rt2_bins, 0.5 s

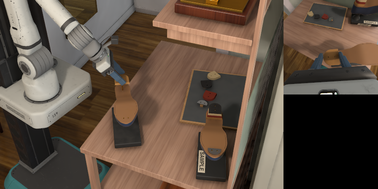R 433 105 177, 41 40 -82, 70 -72 0, 52. Camera 1234 -748 1073, -49 59 -65, 79 62 -3

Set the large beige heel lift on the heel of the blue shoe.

0 128 128 123 128 128 128 157
